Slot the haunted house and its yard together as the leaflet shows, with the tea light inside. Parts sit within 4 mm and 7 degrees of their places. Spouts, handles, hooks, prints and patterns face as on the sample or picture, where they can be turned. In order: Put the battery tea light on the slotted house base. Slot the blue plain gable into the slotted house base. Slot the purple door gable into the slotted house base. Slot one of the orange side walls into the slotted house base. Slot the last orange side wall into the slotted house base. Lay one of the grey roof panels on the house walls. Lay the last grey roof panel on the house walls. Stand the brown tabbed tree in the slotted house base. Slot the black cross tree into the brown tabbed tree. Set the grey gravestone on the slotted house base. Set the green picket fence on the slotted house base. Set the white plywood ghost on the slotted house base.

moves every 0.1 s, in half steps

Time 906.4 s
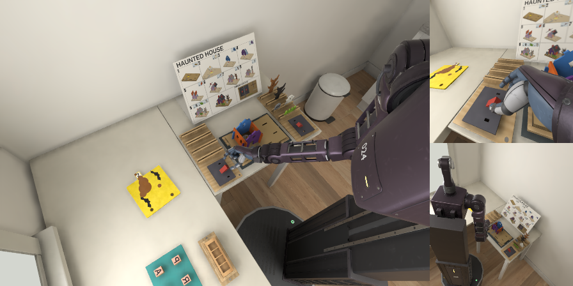C559 R522713355439571464446497584025t512513604i513565605m505536563r492533555l482533550e610641338

hold
hold
R497510495t500505500i500495500
R493522493
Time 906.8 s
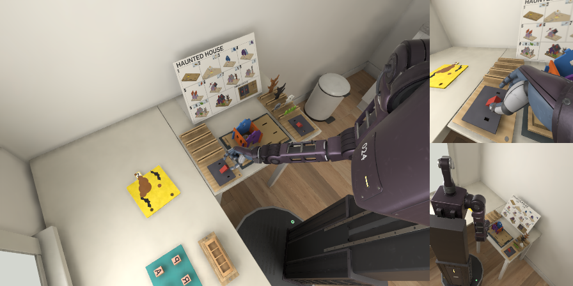C559 R521714354439571464446497584022t513515604i513563605m505536563r492533555l482533550e610641338

R489534490t500505500i500495500
R489536490t500504500i500495500
R491530493t500504500
R495520495t500504500i500495500
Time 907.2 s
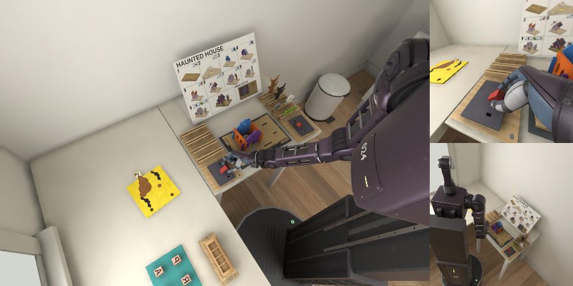C559 R520720353439571464446497584014t513520604i513558605m505536563r492533555l482533550e603642338

R496512497t500504500i500495500
Rt500504500i500495500
Rt500504500i500495500
Rt500504500i500495500
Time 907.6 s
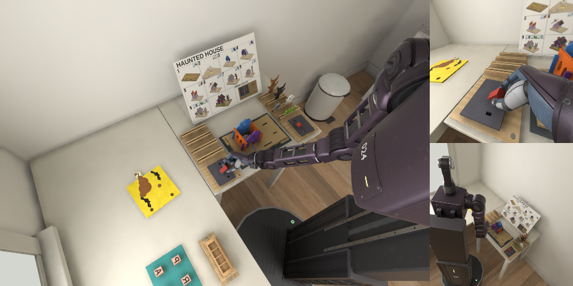C559 R519721353439571464446497584008t513524605i513553606m505536563r492533555l482533550e601643338

Rt500501500i500499500
Rt501515495i502485494m500500498r500501499l501500499
R500500498t503529487i505472485m500500497r500500498l501500498
Rt505538479i508464477r500500497
Ri508466478m500500497l501500498
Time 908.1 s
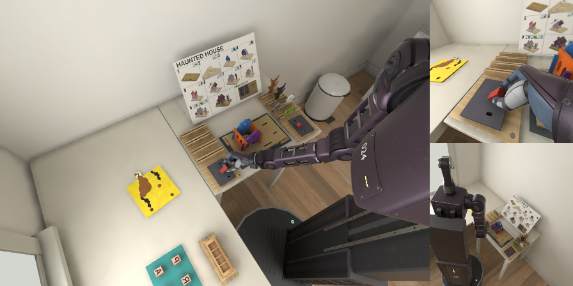C559 R520721353439571464446497584004t513527604i514550605m505537560r492534553l483533548e601643338

Ri507465477m500500497r500500498l501500498
Rr500500498
R498496498m500500497r500500498l500500498
R500490500
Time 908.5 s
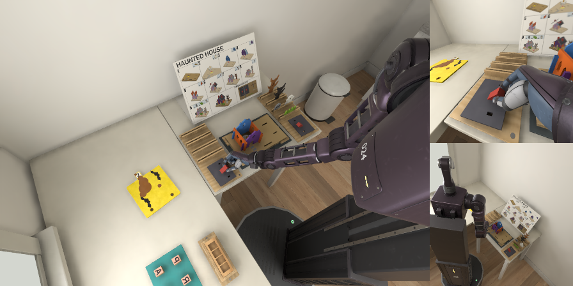C559 R519721353439571464446497584004t512527604i514551605m505537557r492533551l483533546e601643338

R500480500502500498500m500500497r500500498l500500498
R500466502505500495500
R501452506510500487500
R506440517517502480500m500501498r500501499l500501499
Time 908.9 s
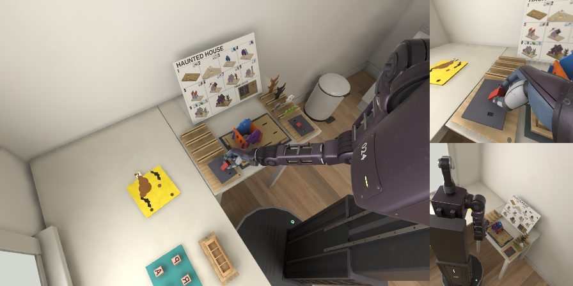C559 R520714354443575467446496584004t512527604i514551605m505537554r492533549l482533544e607642335

R512436530522504473500
R516436543525504469500e522494463
R518438551525504467500e516496490
R520442558524504465500t507536479r500501499l500501499e515498519
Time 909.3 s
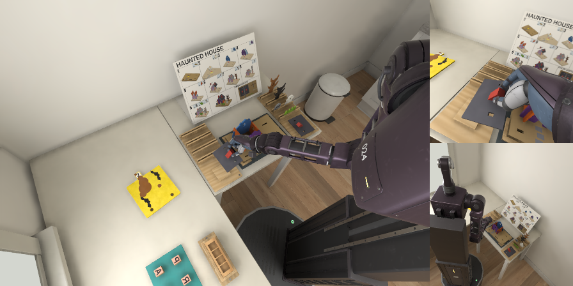C559 R523703362458588480447494584005t512527604i514551605m505538553r492534549l482534544e612641327

R521448560522504465500e512498540
R521454560520502465500e510496566
R521458560519502467500e508494582
R521462560517500466500i508464477r499501499l500501500e501494575
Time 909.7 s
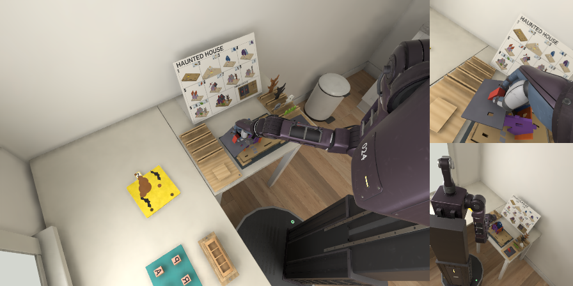C559 R529693376482598495447495585005t512527604i514551605m505538553r492535548l482535543e614640338

R522470554515500470500e496494556
R522482544512500474500
R520494531509500483500
R514504516503500490500
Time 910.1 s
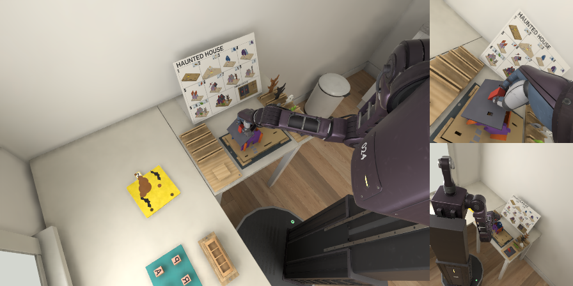C559 R534690384497600502446497584005t512527604i513551605m505538553r491536547l482535543e613639347

R509506507501500496500
hold
hold
hold
R502504498502502500500
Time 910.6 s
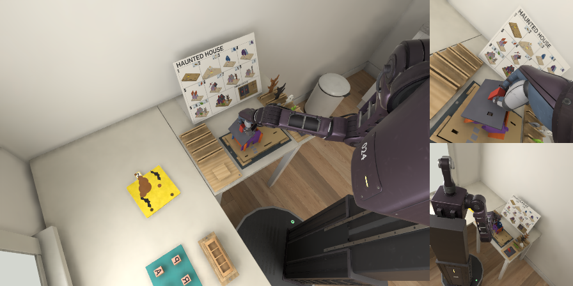C559 R535691385498600502446497584005t512527604i513551605m505538553r491536547l482535543e614639347

R505510497502504502500
R506510499
R504506501
R504504503
